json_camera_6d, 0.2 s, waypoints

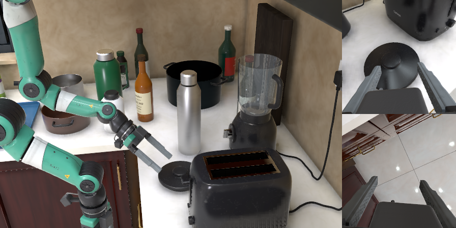R -190 366 1031, 3 88 48, -41 45 -79, 80. L -26 156 1226, 76 66 -2, -41 45 -79, 69. Base. Camera 799, -3 -88 -48
{"right": {"position": [-0.190, 0.366, 1.031], "rotation": [0.913, 0.172, -0.370, -0.407, 0.452, -0.794], "gripper": 0.080}, "left": {"position": [-0.026, 0.156, 1.226], "rotation": [0.508, -0.605, -0.613, -0.414, 0.452, -0.790], "gripper": 0.069}, "base": [0.000, 0.000, 0.000]}

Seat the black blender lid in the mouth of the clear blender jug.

{"right": {"position": [-0.190, 0.366, 1.031], "rotation": [0.913, 0.172, -0.370, -0.407, 0.452, -0.794], "gripper": 0.080}, "left": {"position": [0.016, 0.174, 1.236], "rotation": [0.527, -0.628, -0.573, -0.336, 0.465, -0.819], "gripper": 0.067}, "base": [0.000, 0.000, 0.000]}
